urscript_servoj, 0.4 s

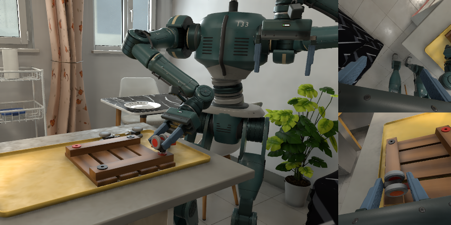R joints 85 7 -120 93 -149 91 -51, 541 -61 70, 78 -33 -53, -41 -91 -3, 48. L joints 92 49 -70 103 -84 110 -125, 442 231 286, 0 0 -100, 0 -100 0, 110. Torso joints 438. Base. Camera 1244 280 332, -89 -40 -22, -41 91 3
servoj([1.4814, 0.1189, -2.1015, 1.6221, -2.5982, 1.5801, -0.8844]) # right
rq_move(144) # right
servoj([1.6007, 0.8575, -1.2215, 1.8020, -1.4610, 1.9273, -2.1730]) # left
rq_move(0) # left
set_torso([0.438])
set_base([0.000, 0.000, 0.0000])

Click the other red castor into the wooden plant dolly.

servoj([1.4946, 0.1236, -2.0937, 1.6427, -2.5847, 1.5917, -0.8891]) # right
rq_move(135) # right
servoj([1.6002, 0.8579, -1.2215, 1.8029, -1.4612, 1.9269, -2.1726]) # left
set_base([0.000, 0.000, 0.0002])
